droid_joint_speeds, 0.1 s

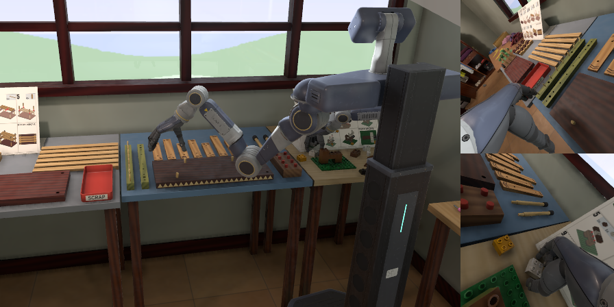R joints 47 72 -103 96 48 -48 38, 526 -125 19, 0 0 -100, 91 41 0, 29, tips 15 16 124, 15 78 126, 6 44 74, -10 40 66, -22 39 60. L joints 34 48 16 90 -18 -98 3, 434 580 167, 0 0 -100, -50 -87 0, 96, tips 15 12 123, 21 -106 124, 4 -106 125, -13 -107 122, -28 -104 102. Torso joints 524. Base. Camera -1062 970 804, 85 -36 -39, -38 -92 3

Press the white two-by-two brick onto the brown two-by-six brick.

[0.00, -0.01, 0.00, -0.01, 0.00, 0.01, -0.01, 0.83, -0.001, 0.066, 0.000, 0.000, -0.061, 0.000, 0.000, 0.000, 0.000, 0.000, 0.000, 0.000, 0.000, 0.000, 0.000, 0.00, 0.00, 0.00, 0.00, 0.00, 0.00, 0.00, 0.00, 0.000, 0.000, 0.000, 0.000, 0.000, 0.000, 0.000, 0.000, 0.000, 0.000, 0.000, 0.000, 0.000, 0.000, 0.000, 0.000, 0.000, 0.000, 0.00]
